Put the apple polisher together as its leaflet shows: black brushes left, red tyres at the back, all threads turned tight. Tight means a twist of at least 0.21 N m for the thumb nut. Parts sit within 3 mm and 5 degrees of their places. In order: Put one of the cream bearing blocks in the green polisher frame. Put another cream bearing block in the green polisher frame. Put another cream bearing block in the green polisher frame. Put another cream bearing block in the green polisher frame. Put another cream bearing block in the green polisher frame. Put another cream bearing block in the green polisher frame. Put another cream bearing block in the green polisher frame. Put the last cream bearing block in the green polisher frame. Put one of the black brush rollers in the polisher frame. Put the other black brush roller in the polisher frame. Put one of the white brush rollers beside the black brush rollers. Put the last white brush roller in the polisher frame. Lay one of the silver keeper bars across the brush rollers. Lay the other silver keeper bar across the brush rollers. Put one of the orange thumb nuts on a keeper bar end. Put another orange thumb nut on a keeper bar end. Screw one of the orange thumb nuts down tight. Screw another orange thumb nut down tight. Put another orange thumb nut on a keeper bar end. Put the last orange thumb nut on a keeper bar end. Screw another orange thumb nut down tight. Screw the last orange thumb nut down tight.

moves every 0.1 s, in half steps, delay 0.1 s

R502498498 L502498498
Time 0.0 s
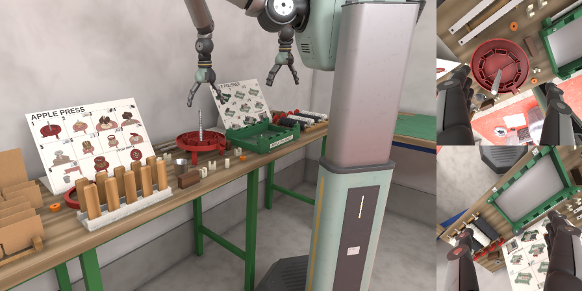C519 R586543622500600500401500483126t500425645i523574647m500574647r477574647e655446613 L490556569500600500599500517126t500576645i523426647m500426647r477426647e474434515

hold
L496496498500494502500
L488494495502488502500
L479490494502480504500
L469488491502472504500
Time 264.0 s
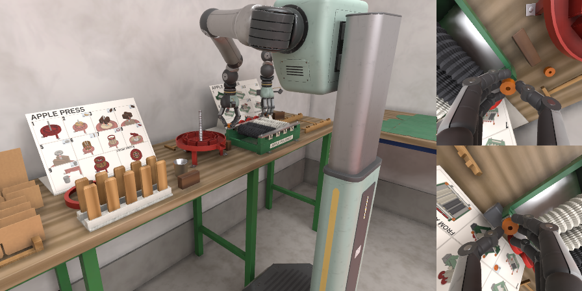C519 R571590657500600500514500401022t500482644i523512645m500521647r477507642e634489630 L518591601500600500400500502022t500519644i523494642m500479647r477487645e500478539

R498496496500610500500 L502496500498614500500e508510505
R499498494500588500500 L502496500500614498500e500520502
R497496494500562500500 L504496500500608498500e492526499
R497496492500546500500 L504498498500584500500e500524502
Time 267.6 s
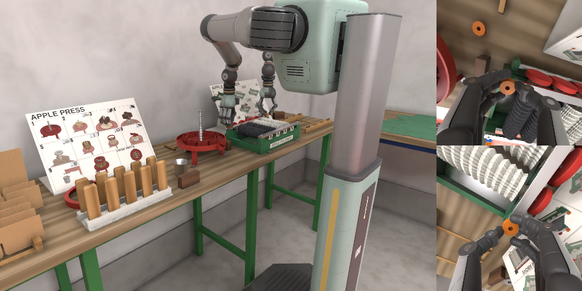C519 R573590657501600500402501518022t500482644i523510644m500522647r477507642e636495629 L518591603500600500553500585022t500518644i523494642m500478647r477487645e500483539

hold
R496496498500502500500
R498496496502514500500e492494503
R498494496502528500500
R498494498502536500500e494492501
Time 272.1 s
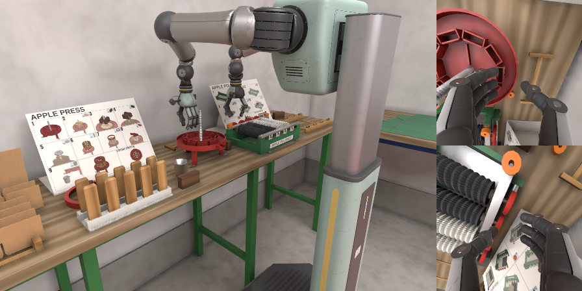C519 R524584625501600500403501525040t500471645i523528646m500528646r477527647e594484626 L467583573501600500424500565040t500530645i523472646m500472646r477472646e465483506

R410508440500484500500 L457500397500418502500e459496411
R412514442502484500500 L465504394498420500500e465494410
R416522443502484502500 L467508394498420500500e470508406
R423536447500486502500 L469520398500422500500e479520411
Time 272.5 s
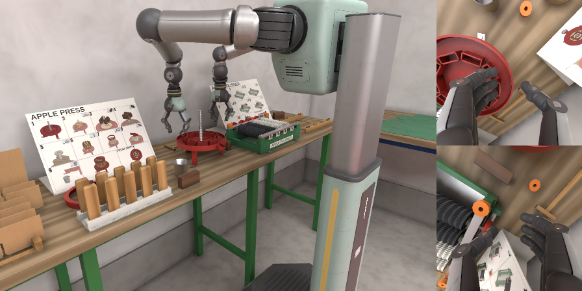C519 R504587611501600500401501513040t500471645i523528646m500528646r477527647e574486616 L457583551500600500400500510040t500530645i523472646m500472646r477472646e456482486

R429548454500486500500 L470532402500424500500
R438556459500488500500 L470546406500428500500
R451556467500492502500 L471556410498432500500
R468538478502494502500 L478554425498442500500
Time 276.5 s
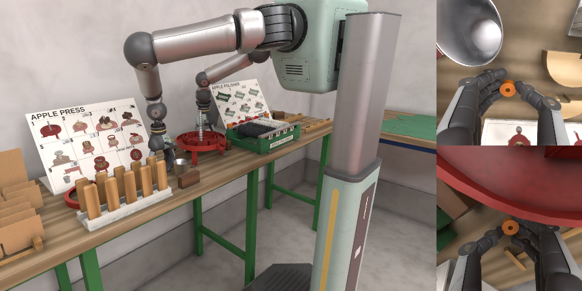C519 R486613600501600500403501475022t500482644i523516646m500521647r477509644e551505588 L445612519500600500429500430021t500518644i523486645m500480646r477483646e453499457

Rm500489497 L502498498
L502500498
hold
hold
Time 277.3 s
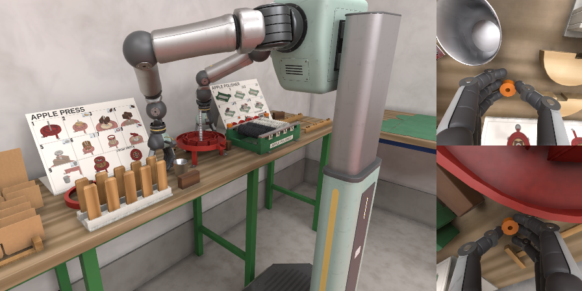C519 R486611601501600500404501473022t500482644i523515646m500521647r477510645e552503591 L445610519500600500429500430021t500518644i523488645m500480647r477483646e453498456

R561432531500456500500 L551428514
R571428534498448500500 L571432518i500499500
R577428536498444500500t500510497r500500499 L584440521r500505499
R579434537498442500500t500511496i500494498m500488496r500499499 L594452522t500490497i500501500m500511497r500506499
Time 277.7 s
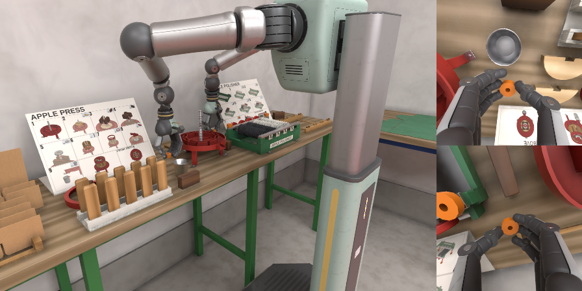C519 R500595608500600500419500441022t500482644i523515646m500521647r477510645e568485611 L457594522500600500429500430021t500518644i523487645m500480647r477483645e452492455

R585446535500436498500t500513496m500487496r500498499e566432541 L602458525t500492497m500510497r500505499e498476552
R589460530500434498500t500513495e565440533 L606464525i500499500e499464564
R601474517498430498500t500513495i500493497m500486495e578466539 L608470526t500491497i500501500m500511497e506460575
R604486505498426500500e584480537 L606480525t500492497i500499500m500510497e507472583
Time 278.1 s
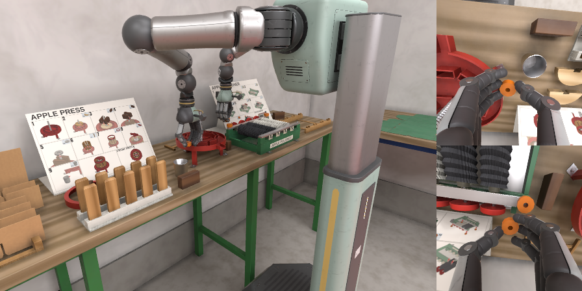C519 R515586615500600501451501413021t500482644i523515646m500521647r477509644e580474618 L476587527500600500429500430021t500518644i523488645m500480647r477483646e452488464

R611494496498424500500e587486534 L607488530e514486592
R610494490500424500500e589496530 L605492535e525482601
R610494486500424500500e598510527 L598492547e532482610
R608494486500424500500e600514521 L591494556e541494609
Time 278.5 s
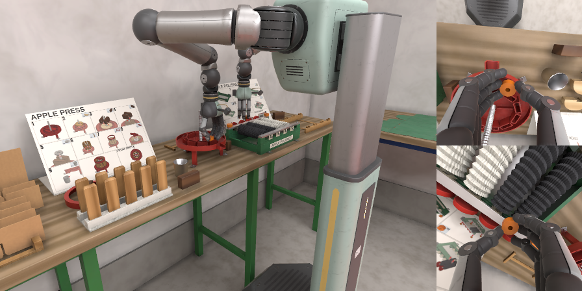C519 R538584615500600500504500400021t500482644i523515646m500521647r477509644e600471626 L499584533500600500428500430021t500518644i523487645m500480647r477483646e455483484

R610494486500422498500e607522516 L587494568e545504607
R610494486500422498500e614532510 L585494573e553506602
R610494486500424500500e613524500 L582494575e564490597
R610494486500424500500 L580494575e571476592
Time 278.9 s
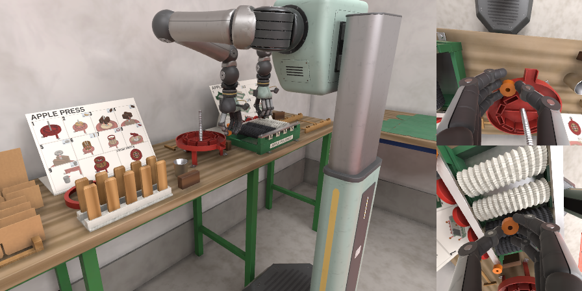C519 R565582612500600501563501423021t500482644i523515645m500521647r477509644e631476630 L520583550500600499429500430021t500518644i523487645m500480647r477483646e469481512

R608494484500424500500 L578492575502500500500e574486582
R608494484500422498500 L577492573e573500572
R606494483500424498500e621530461 L570494564
R604494483500424500500e627546445 L560496555
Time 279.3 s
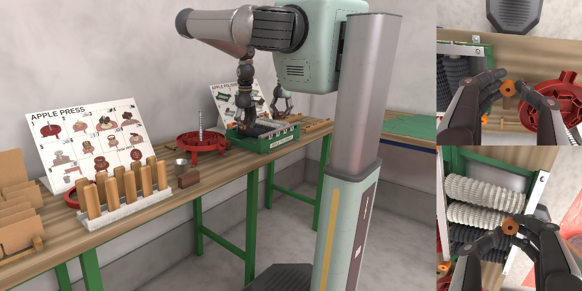C519 R589582610499600501595501469021t500482644i523515645m500521647r477509644e657480624 L537581567500600499429500430021t500518644i523487645m500480647r477483646e484479529

R598496484500430500500 L544496539
R582494487500442498500 L526496521
R555496490500458498500 L509498507
R533496493500472498500
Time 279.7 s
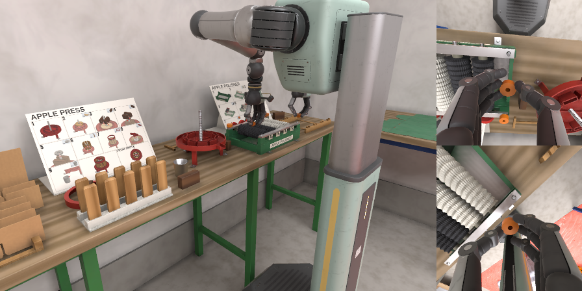C519 R609581608499600500599501516021t500482644i523515645m500521647r477509644e679488611 L545581574500600499429500430021t500518644i523487645m500480647r477483646e491480534

R514498498t500511496i500495499m500487496 L496498498502500500500
Rt500508497i500496499m500488496r500502500 L498500498
hold
R502498496500500500500r500501501 Lt500493498
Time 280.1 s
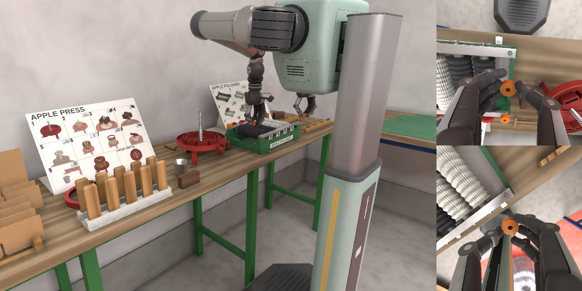C519 R611581608500600500597500524021t500482644i523515646m500521647r477509644e681489609 L545581575500600500429500430021t500518644i523487645m500480647r477483646e491480534

hold
hold
hold
hold
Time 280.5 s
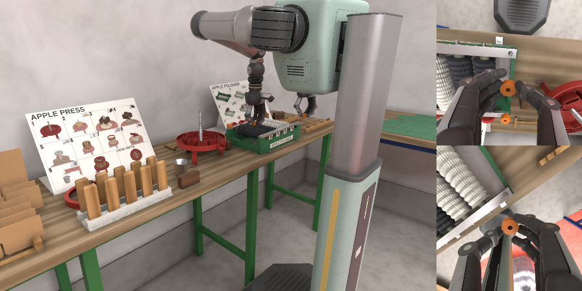C519 R612581608500600500597500524021t500482644i523515646m500521647r477510645e681489609 L545581574500600500429500430021t500519645i523487645m500480647r477484646e491480534

Lt500491497i500501500m500511497r500505498
hold
R496498496 L498498496
R494498495 L496498496
hold
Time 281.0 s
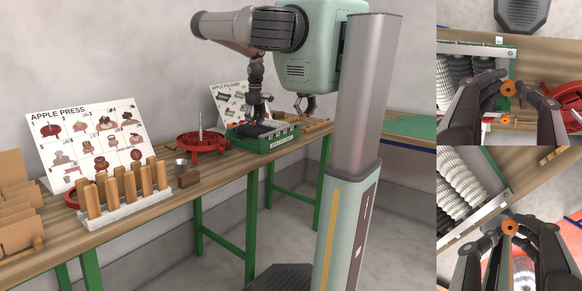C519 R611581608499600500597501524021t500482644i523515646m500521647r477510645e681489609 L545581574500600500429500430021t500519645i523487645m500480647r477484646e491480534

hold
hold
R500498496
hold
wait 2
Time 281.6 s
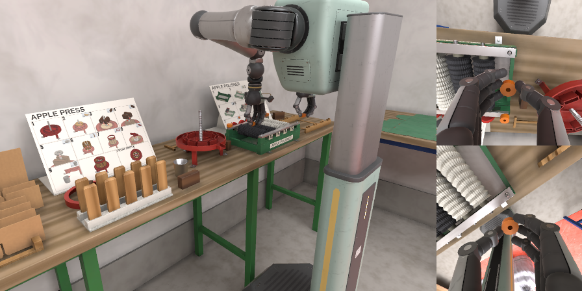C519 R611581607499600500597501524021t500482644i523515646m500521647r477510645e680489610 L545581574500600500429500430021t500519645i523488645m500480647r477484646e491480534

R498502504 L505502490
R497506514 L514504483
R493512525 L525508475
R490516535 L532512467
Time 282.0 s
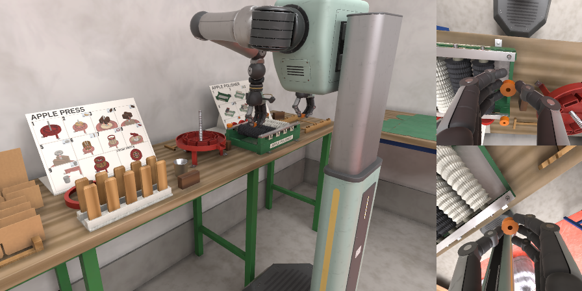C519 R610582610500600500597500524021t500482644i523515646m500521647r477510645e680489610 L547582572500600500429500430021t500519645i523488645m500480647r477484646e491481534

R488518539 L534516463
R488518535 L532518465
R491518523 L525518475
R497516510 L514516483
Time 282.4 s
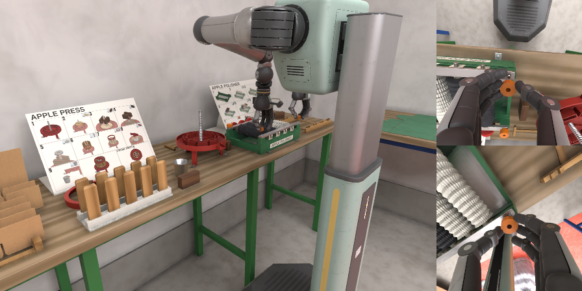C519 R608586618500600500597500524020t500482644i523516646m500519646r477510645e676487613 L554586566500600500429500430021t500519645i523488645m500480647r477484646e493484535

R500514502 L505516490
R498510498 L503514494
R498506496i500494498m500491497 L500508498
R500504496 L500504498
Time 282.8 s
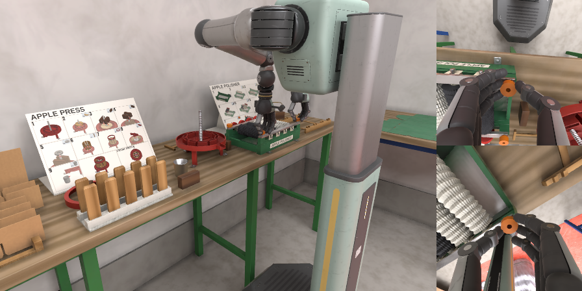C519 R607590619500600500597500524020t500482644i523516646m500519646r477510645e674487615 L555589565500600500429500430020t500519645i523488645m500481647r477484645e494487536

Rt500509497i500493498 Lt500489497i500501500
Rt500511496m500490497r500499499 Lt500488496i500502500m500511496r500506499
Rt500513496i500492498m500489497r500498499 Lt500486495i500503499m500512496r500507498
Rt500513495
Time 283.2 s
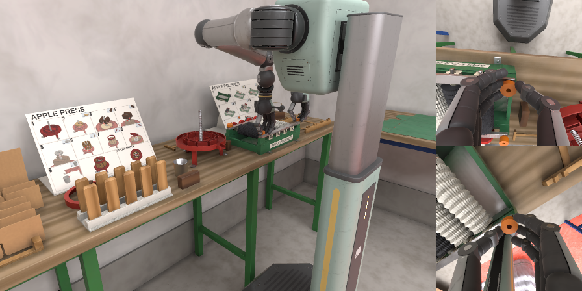C519 R607590619499600500597500524020t500482644i523516646m500519646r477509645e674488615 L555589565500600500429500430020t500519645i523489645m500481646r477484646e494488536

Ri500491497
hold
R500500496500504500500 L500500496500504500500e502494504
R500500498500518500500 L500500498500518500500e504488504
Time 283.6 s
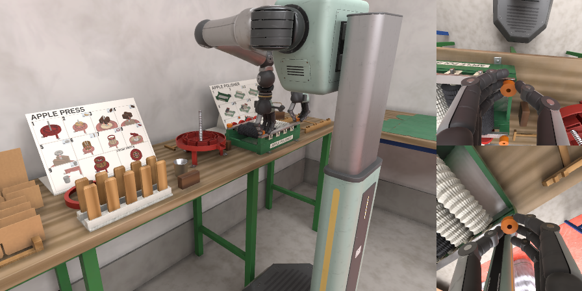C519 R607590619499600500597500524019t500482644i523516646m500519646r477508644e674488614 L555589565500600500428500430020t500519645i523490644m500481646r477484646e494488536

R498498500500538500500 L498500498498540500500
R494498499500570498500 L494498497498572500500
R490500499500596500500t500510497i500492498m500490497r500501500 L490498497500598500500
R490500497500606500500t500512496i500491497m500489497r500500499 L490500495500610500500e510464503
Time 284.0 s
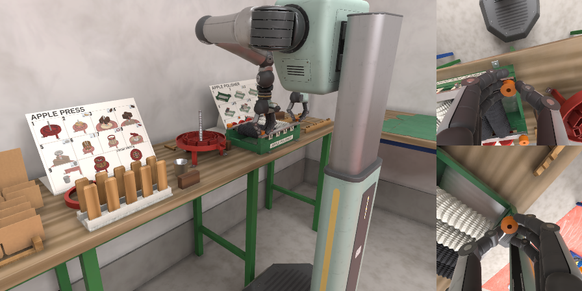C519 R606590619500600500599500485019t500482644i523516646m500519646r477508644e673487615 L554589564500600500407500463020t500519645i523490644m500481646r477485646e495484537

R494500497500610500500r500499500 L490500495500612500500e512462503
R498500500500608500500t500513495 L494498497500610500500e514466503
R502500502500610500500 L496498500498612500500
R504500504500610500500 L498500502498610500500t500489496i500499500m500511496r500505498
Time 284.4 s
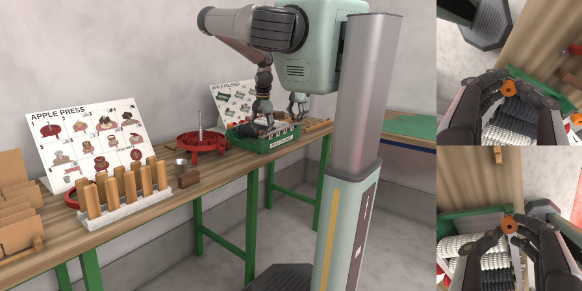C519 R605590620500600500558500418019t500482644i523516646m500519646r477508644e672487616 L552589564500600500410500543020t500519645i523490644m500481646r477485646e497477537

R503500508502612500500 L499498506500614498500t500487495
R505498509500610500500 L501498506500612498500t500486495m500512496r500506498e512488503
R505498509500610500500 L501500508500612500500e502504502
R505500507500610500500 L501500506500612500500i500501500e504502502
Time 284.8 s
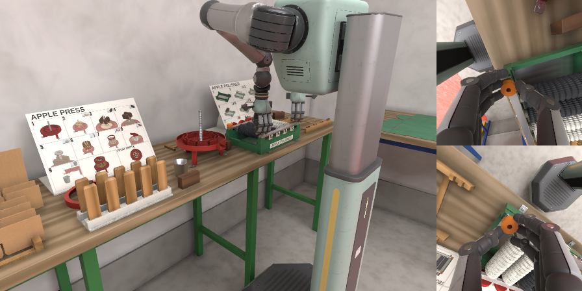C519 R605590621500600500479500402020t500482644i523516646m500519647r477507644e672488616 L551589566500600500472500596020t500519645i523490644m500481646r477485646e500472538

R506498503502610498500 L504498504500612498500e506504503
R508498501502610498500 L506498503500614498500e506500503
R508500499500610500500 L506500503500614498500e504508502
R508498497500608500500 L508500501500610500500e508508505
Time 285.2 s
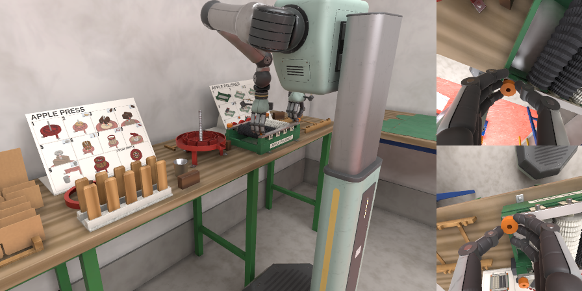C519 R607590623500600500415500448019t500482644i523516646m500519647r477507644e673488616 L552589568500600500552500585020t500518645i523490644m500481646r477484646e501472538

R508498497502612500500 L508498499500612500500e508510505
R507500495502610500500 L508500499500612500500e506512505
R507498493500610500500 L508500497500612498500e504506502
R505498490500610500500 L509498495498612498500e502508502
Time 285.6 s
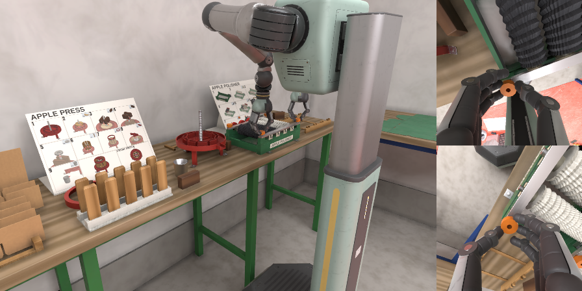C519 R608590623500600500404500527019t500482644i523516646m500519647r477507644e675488614 L553589569500600500598500519020t500518645i523490644m500481646r477484646e501473539

R503498490500610500500 L507500493498612500500e512502505
R501498490500610500500 L507500493500612500500
R499498488500606500500 L505498492500610500500
R499496490500582500500 L503496492500584500500
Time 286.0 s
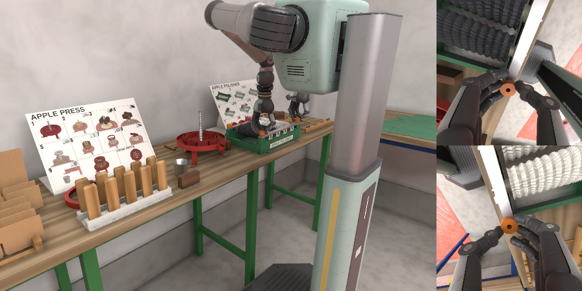C519 R610590622500600500454500589019t500482644i523516646m500519647r477507644e676489613 L555590568500600500580500440020t500518645i523490644m500481647r477484646e504471540

R497494494500554500500 L501494494500554498500
R496492496500528500500 L498492496500528498500
R496490496 L498490498
hold
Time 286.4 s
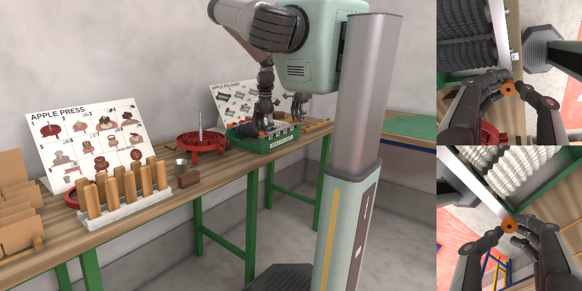C519 R610590621500600500488500599020t500482645i523516646m500519647r477507644e676489613 L556589567501600500553499415020t500518645i523490644m500481647r477484646e506467540

hold
R494492495500498500500t500510497i500493498m500491497 L498494496t500490496m500510497r500505498
R494492495500496500500t500503499i500498499m500497499 L498496496500498502500t500496499m500503499r500502499
R494492495500494500500t500499500i500501500m500501500 L498496496500496502500t500501500m500499500r500499500
R496494496500492500500r500501500 L498498496500492500500i500499500
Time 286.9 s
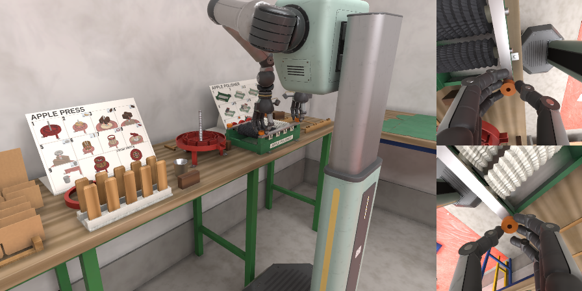C519 R610590621500600500487500599021t500481645i523516646m500520647r477507644e676489613 L556589567500600500554500416021t500519645i523490644m500480647r477484646e506467540

R496494498502480500500t500499500r500502500 L496498496500480500500t500501500i500498500m500499500r500499500
R496496500500464500500i500501499m500500499 L496498498500466500500r500499500
R496498502500432500500t500497499i500503499m500502499r500504500 L496500498502436500500t500502500i500496501m500497500r500497500
R496498504500404502500t500493499i500507500m500505499r500510501 L494500499502406500500t500507499i500490501m500493499r500493500
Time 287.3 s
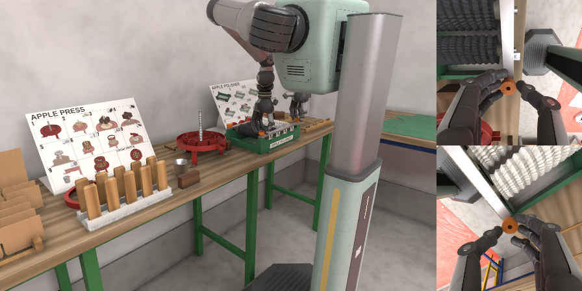C519 R609589621501600500472500596025t500479645i523517646m500522647r477509644e675489614 L555589567500600499566499425025t500521646i523489644m500478647r477482646e505468540

R494498501500390502500t500492500i500507501m500506500r500514502 L494500499500392500500t500508499i500489502m500493499
R494498499500386500500t500493500m500503500r500512502e491494509 L494500497500388500500t500505499i500490501m500496499r500495500
R494498499500386500500t500498500m500499500r500508501 L494498495500388502500i500494501m500500501
R494498497500386500500r500504501 L495498493502386502500t500499500i500496501m500502500
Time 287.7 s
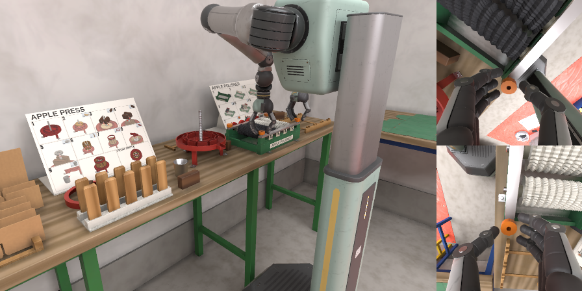C519 R608589621500600500413500550037t500472645i523524647m500527647r477521646e674489614 L554589568501600500600499490038t500528645i523479645m500472646r477476646e500475538

R496500496500386500500t500502500 L497500492502386502500t500499500m500503500
R494498495500384500500 L499500492500388500500m500502500
R497498494500386500500t500501500r500501500 L499498494500390500500
R497498494500386500500 L497498494502388500500
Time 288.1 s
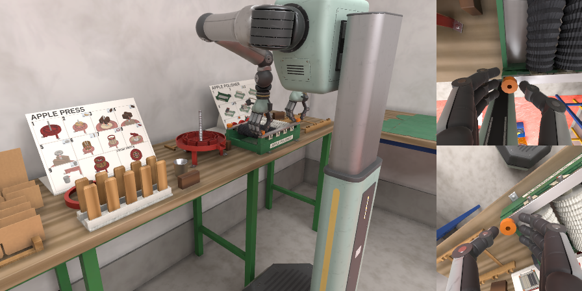C519 R607589621500600500409500457035t500473645i523525647m500525647r477525647e673489615 L553589567500600499566500575035t500527645i523475646m500474646r477475646e494485536

R497498494500388500500 L499498494502388502500e492526495
R499498494500388500500 L501500492500390502500e502502500
R499496494500388500500 L503500492500390500500e502500502
R501496494500386500500 L503498492500388500500e500498500
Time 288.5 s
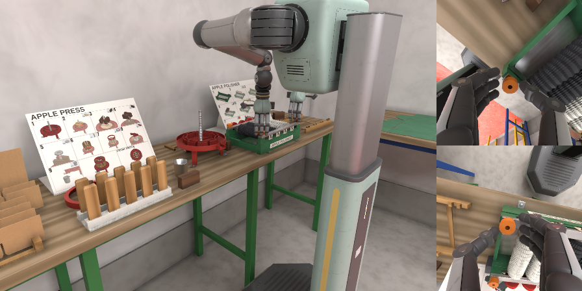C519 R606589621500600500461500408035t500473645i523525647m500525647r477525647e673489615 L552589566500600500500500600035t500527645i523475646m500474647r477475646e493488536

R501496494500386500500e496498502 L501496494500388500500e502498500
R501500492500384500500e498498502 L501498494502386502500e502504502
R503500492500386500500e496498502 L503500494502388502500e506500503
R503498494500388500500 L504500496500388500500
